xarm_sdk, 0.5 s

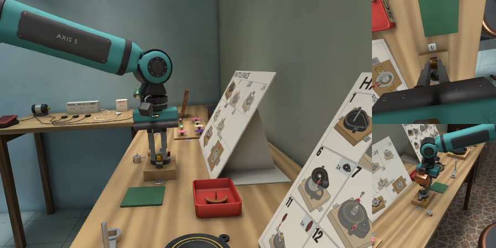R 545 365 66, 0 0 -100, -95 -32 0, 18. Camera 776 -276 284, -23 95 -20, 97 22 -5
arm.set_servo_cartesian([544.9, 365.2, 66.4, -179.8, -0.1, -71.5])
arm.set_gripper_position(136)

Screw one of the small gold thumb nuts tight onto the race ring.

arm.set_servo_cartesian([545.0, 364.2, 65.9, -179.9, -0.1, -142.2])
arm.set_gripper_position(0)
